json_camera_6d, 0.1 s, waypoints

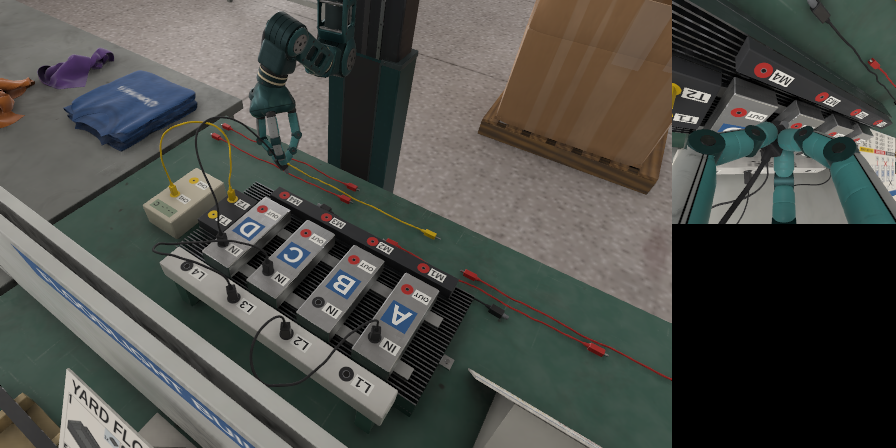R -112 -143 903, 18 94 29, 83 1 -55, 6, tips 0 -16 151, 3 2 150, -13 7 151. Base. Camera 769, 3 -67 -74
{"arm": {"position": [-0.112, -0.143, 0.903], "rotation": [0.522, -0.342, 0.781, 0.834, 0.015, -0.551], "gripper": 0.006, "thumb": [0.000, -0.016, 0.151], "index": [0.003, 0.002, 0.150], "middle": [-0.013, 0.007, 0.151]}, "base": [0.000, 0.000, 0.000]}

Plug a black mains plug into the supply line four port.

{"arm": {"position": [-0.123, -0.117, 0.846], "rotation": [0.811, -0.090, 0.579, 0.575, -0.067, -0.816], "gripper": 0.000, "thumb": [-0.001, -0.001, 0.143], "index": [-0.003, -0.002, 0.147], "middle": [0.005, -0.009, 0.136]}, "base": [0.000, 0.000, -0.001]}
